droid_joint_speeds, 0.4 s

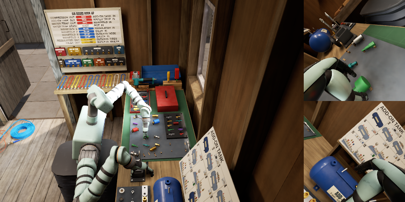R joints 3 95 58 117 139 -121 74, 387 -399 360, 0 0 -100, 100 0 0, 81, tips 13 -10 103, 18 89 104, 3 90 105. L joints 72 82 -76 121 -83 49 117, 411 187 40, 0 0 -100, 2 100 0, 26, tips 13 -13 104, 12 -67 106, 5 -36 62. Torso joints 162. Base. Camera 420 -1111 1359, 3 80 -60, 100 -6 -2

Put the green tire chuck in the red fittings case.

[0.00, 0.00, 0.00, 0.00, 0.00, 0.00, 0.00, 0.00, 0.000, 0.000, 0.000, 0.000, 0.000, 0.000, 0.000, 0.000, 0.000, -0.03, -0.02, -0.02, -0.01, -0.02, -0.03, 0.00, 0.79, 0.000, -0.012, 0.000, 0.000, 0.018, 0.000, 0.000, 0.000, 0.000, 0.000, 0.000, 0.000, 0.000]
